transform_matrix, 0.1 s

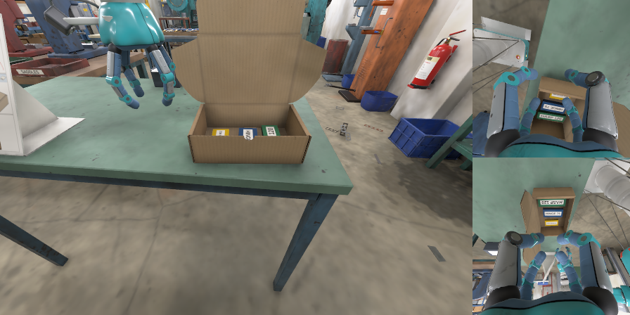R 553 -195 305, -3 42 -91, -69 65 32, 31, tips 0 -23 121, 21 0 120, 0 21 120, -21 0 120. L 480 153 151, 0 1 -100, 52 85 1, 59, tips 0 36 123, 36 0 123, 0 -36 123, -36 0 123. Base. Head 0 40. Camera 161 -1 268, 77 0 -64, 0 -100 0
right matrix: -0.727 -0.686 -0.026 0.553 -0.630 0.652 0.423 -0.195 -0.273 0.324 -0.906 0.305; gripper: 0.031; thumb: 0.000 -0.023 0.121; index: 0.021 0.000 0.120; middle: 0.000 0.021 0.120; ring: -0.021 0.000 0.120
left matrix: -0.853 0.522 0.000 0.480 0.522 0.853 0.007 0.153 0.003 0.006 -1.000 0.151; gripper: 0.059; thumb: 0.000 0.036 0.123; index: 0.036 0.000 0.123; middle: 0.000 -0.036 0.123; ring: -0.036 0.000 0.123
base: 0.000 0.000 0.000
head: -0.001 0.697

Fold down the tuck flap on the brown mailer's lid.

right matrix: -0.728 -0.685 -0.026 0.591 -0.631 0.654 0.418 -0.170 -0.269 0.320 -0.908 0.332; gripper: 0.041; thumb: 0.000 -0.027 0.123; index: 0.028 0.000 0.123; middle: 0.000 0.028 0.123; ring: -0.028 0.000 0.123
left matrix: -0.853 0.522 0.000 0.480 0.522 0.853 0.006 0.154 0.003 0.005 -1.000 0.151
base: 0.000 0.000 0.001
